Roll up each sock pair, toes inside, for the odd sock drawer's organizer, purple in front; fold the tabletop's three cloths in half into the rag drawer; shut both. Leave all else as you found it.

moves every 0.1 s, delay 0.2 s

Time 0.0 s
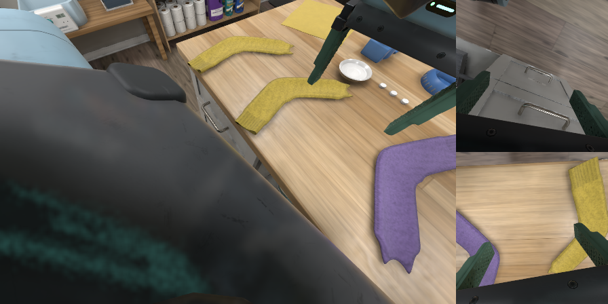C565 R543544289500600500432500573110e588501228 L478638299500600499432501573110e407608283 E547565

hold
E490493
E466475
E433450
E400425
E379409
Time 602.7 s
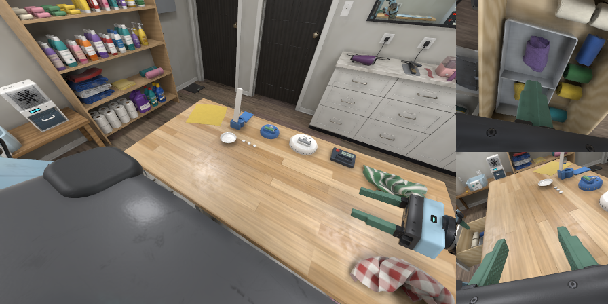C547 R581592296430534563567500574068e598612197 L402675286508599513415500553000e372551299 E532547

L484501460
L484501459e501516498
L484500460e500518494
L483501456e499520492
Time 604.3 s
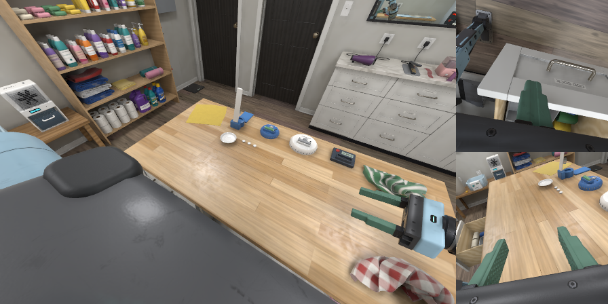C547 R581592296430534563567500574068e598612197 L384682237511598517415500553000e374579287 E532547

L501508503
L502513505501500499500
L503518508502500499500
L504521509502500499500
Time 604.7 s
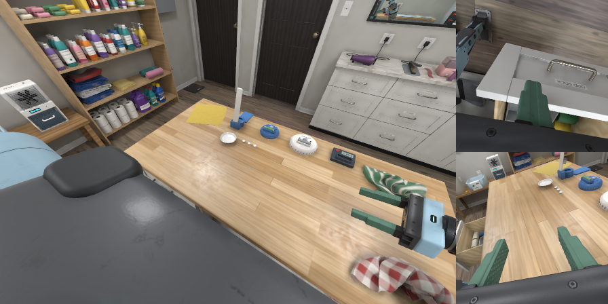C547 R581592296430534563567500574068e598612197 L384685238511598518415500553000e374581287 E532547

L505521509502500499500
L505517509502500499500
L505512508501500499500
L505507509501500499500
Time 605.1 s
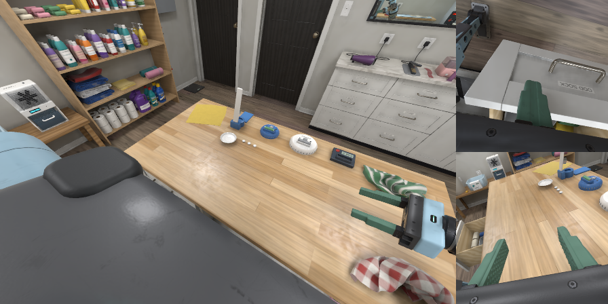C547 R581592296430534563567500574068e598612197 L386693242513597522415500553000e377586285 E532547

L505504509502500499500
L505502509
L506501509501501499500
L507500511502500498500
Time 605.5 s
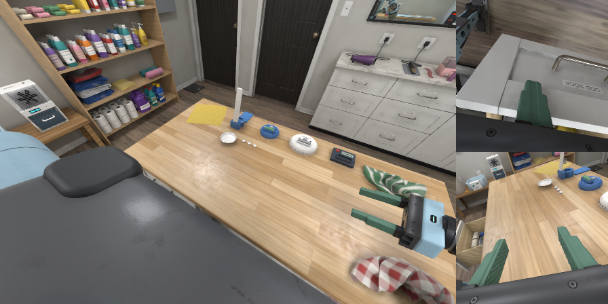C547 R581592296430534563567500574068e598612197 L388696245514596524415500553000e377587286 E532547

L508500512503500498500
L510500517504500498500
L512500519504500498500e503500507
L513500521504500497500
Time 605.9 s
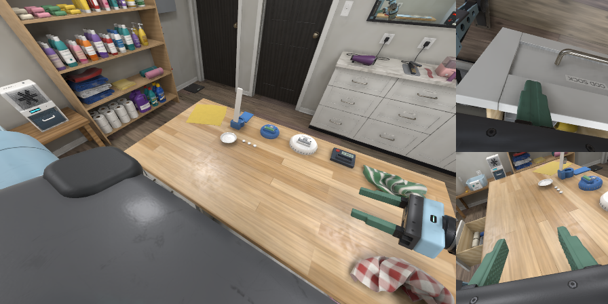C547 R581592296430534563567500574068e599612197 L391697250517595526415500553000e377586287 E532547

L514500523505500497500
L516500526506500497500
L518500529506500496500
L519500531507500496500
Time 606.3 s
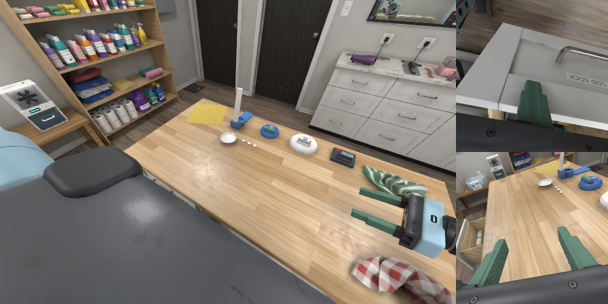C547 R581592296430534563567500574068e599612197 L395697257520593531415500553000e378586289 E532547

L519500531507499496500
L519500531507499496500
L518500531506500496500e505500508
L518500531506500496500e506501509
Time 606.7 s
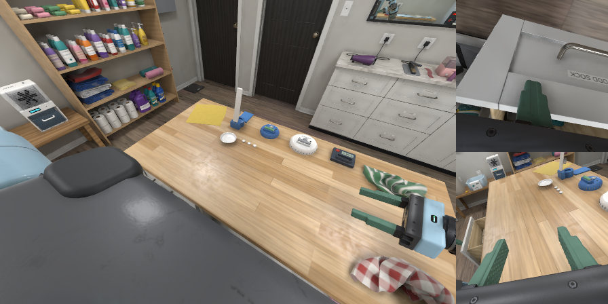C547 R581592296430534563567500574068e598612197 L404697270525588540415500553000e379585292 E532547

L518500531506500496500
L518500530507500496500
L518500531507500496500
L518500531506500497500
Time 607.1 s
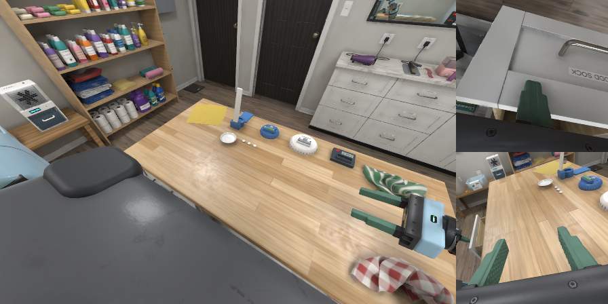C547 R581592296430534563567500574068e598612197 L411697282530583547415501553000e381585295 E532547

L519500531506500497500
L519500530507500496500
L518500529507500496500
L518500530506499496500e508505506
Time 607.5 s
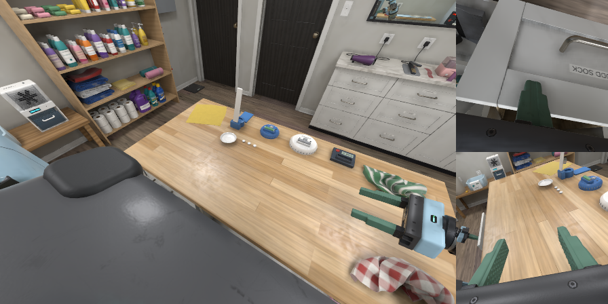C547 R581592296430534563567500574068e598612197 L418697293533578553415500553000e382586296 E532547

L518500530506499496500e509505507
L518499530506500496500e509505506
L518500529506500496500
L518500529506500496500
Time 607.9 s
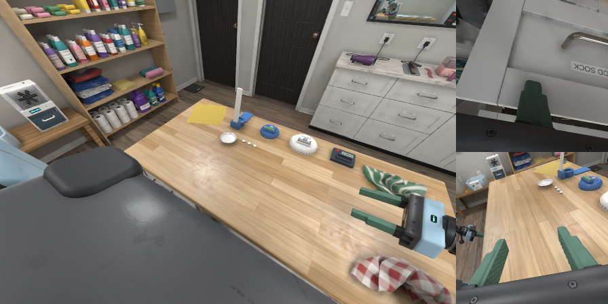C547 R581592296430534563567500574068e598612197 L427698307538570561415500553000e386589299 E532547

L517500529506500496500
L516500526505500497500
L514499523504500498500
L511500519503500498500
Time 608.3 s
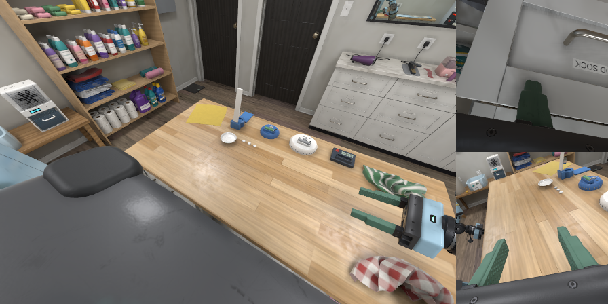C547 R581593296430534563567500574068e598612197 L434698319542562566415500553000e390592300 E532547

L510500517
L509500514502499499500
L508500512
L506500510
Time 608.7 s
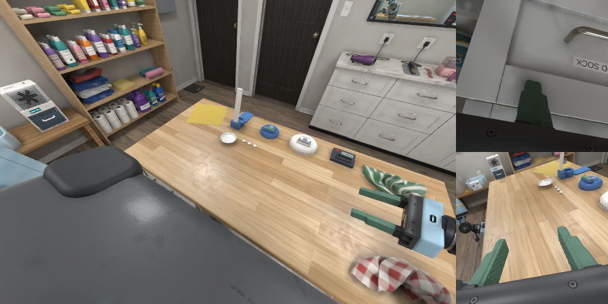C547 R581593296430534563567500574068e598612197 L439698327543559568415500553000e392593301 E532547

L504500507501500499500
hold
L501500501500500500500
hold
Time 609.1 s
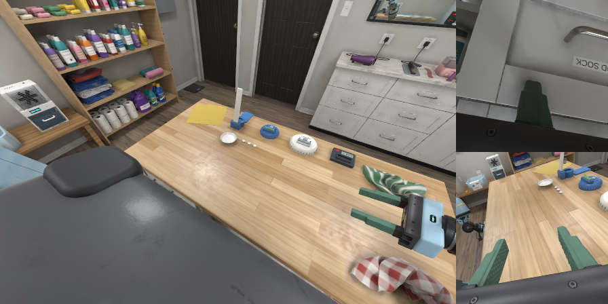C547 R581593296430534563567500574068e598612197 L441698330543557570415500553000e393594301 E532547

hold
L501500501
L501500502
L502500503
L503500505
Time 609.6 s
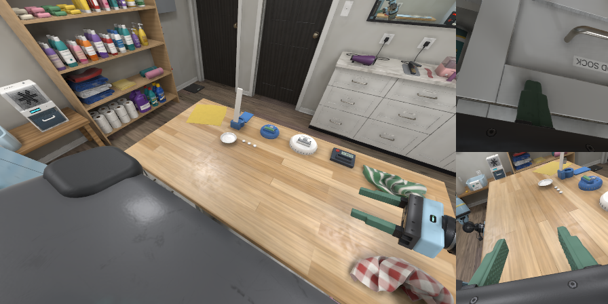C547 R581593296430534563567500574068e598612197 L441698331543557569415500553000e393594302 E532547

L504500506e504500505
L504500506
L504500506
L503500505
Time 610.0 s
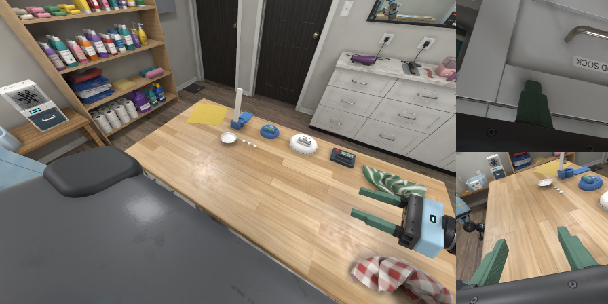C547 R581593296430534563567500574068e598612197 L442698332543557569415500553000e394593303 E532547

L502500504
hold
L501500502
hold
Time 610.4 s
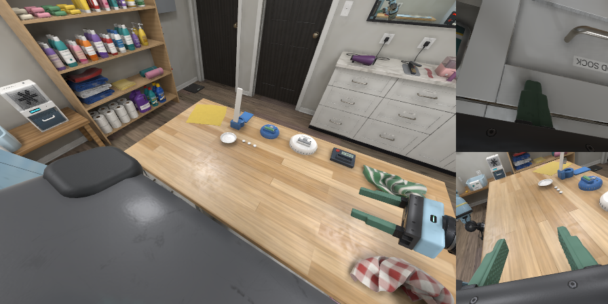C547 R581592296430534563567500574068e599612197 L443698334543557569415500553000e394593303 E532547

hold
hold
L501500502
L502500503
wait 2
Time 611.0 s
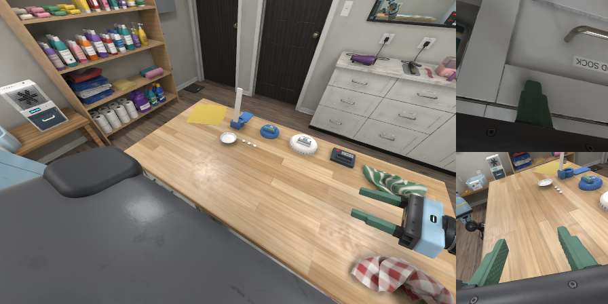C547 R581592296430534563567500574068e599612197 L444698334543557569415500553000e395593303 E532547

hold
L501500502
L502500503
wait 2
L500500500
L497498497
L491496490
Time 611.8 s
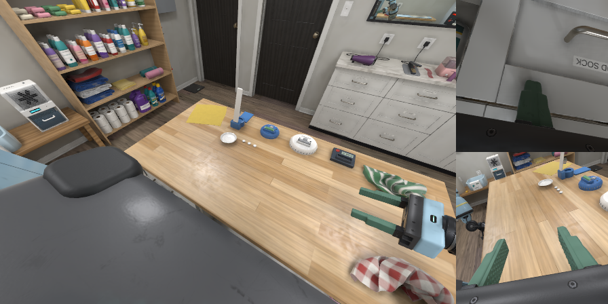C547 R581592296430534563567500574068e599612197 L444698335543557569415500553000e395593303 E532547

L486495483
L484494480
L483491481498500501500
L482484483495500503500
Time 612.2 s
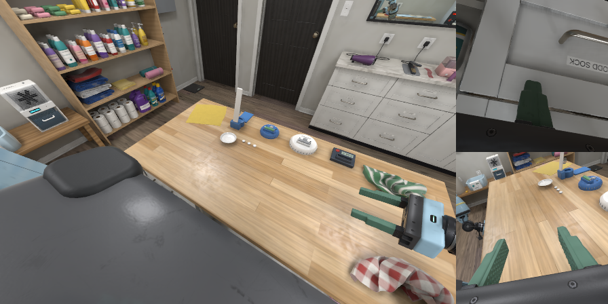C547 R581592296430534563567500574068e598612197 L439696329543557570415500553000e391591302 E532547

L481478487493500505510
L481472489489500507507
L481468490487500508505
L480465492486501509500
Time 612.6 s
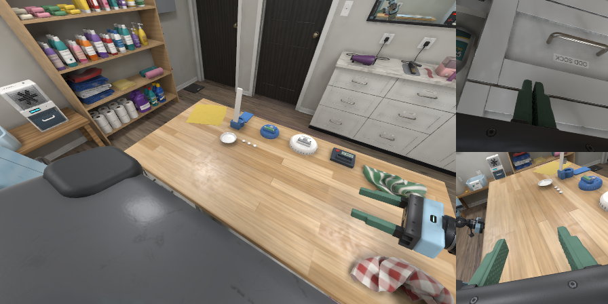C547 R581592296430534563567500574068e598612197 L432688323540566564415500553010e385583302 E532547

L479465491485501509503
L480463492486500508500
L482464493487500508500
L485463496488501508500
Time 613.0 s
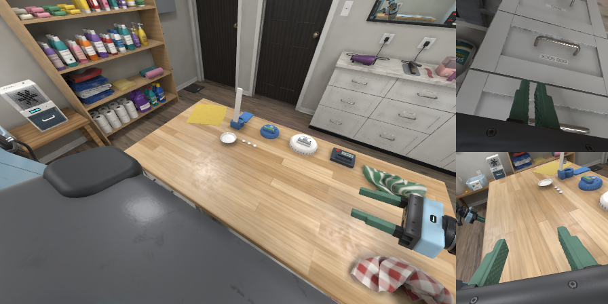C547 R581592296430534563567500574068e598612197 L422671319528584546415500553009e374555302 E532547

L489462500490503507504
L494460505493504506500e495456486
L497459507494505505503
L498459509495505505500
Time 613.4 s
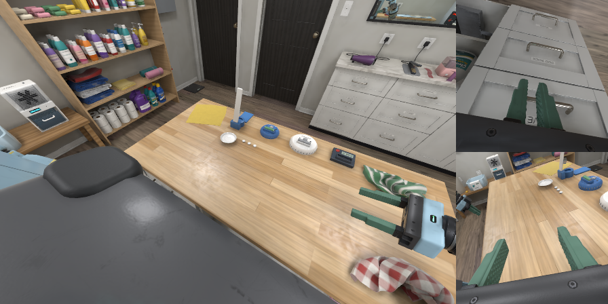C547 R581592296430534563567500574068e598612197 L417654319520592532417499556013e370534297 E532547

L498460509495505506500
L499459510495505505500
L499459510495505505504
L501462513495505505500
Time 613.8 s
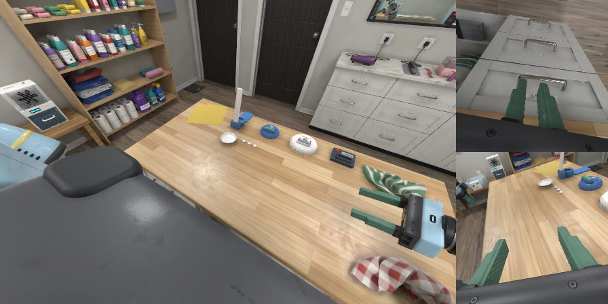C547 R581593296430534563567500574068e598612197 L416636323515596524422497562016e377513297 E532547

L504466518496505504500
L508471525498505504500
L511477528499505503505
L509485521499503502500
